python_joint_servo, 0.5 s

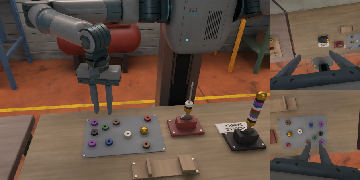R joints 110 80 -107 124 -86 90 -122, 438 -448 832, 0 1 -100, -25 -97 -1, 34. L joints 122 28 -89 97 -59 102 -108, 533 111 1103, 0 0 -100, 0 -100 0, 128. Torso joints 550. Camera 1049 -417 1333, -81 10 -57, 13 99 0
right.servo_j([1.916, 1.405, -1.875, 2.173, -1.497, 1.564, -2.130])
right.gripper.move(0.034)
left.servo_j([2.134, 0.492, -1.553, 1.686, -1.038, 1.783, -1.885])
left.gripper.move(0.128)
torso.move(0.550)

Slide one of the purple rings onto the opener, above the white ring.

right.servo_j([1.843, 1.476, -1.900, 2.136, -1.581, 1.507, -2.232])
left.servo_j([2.133, 0.493, -1.553, 1.686, -1.038, 1.784, -1.886])
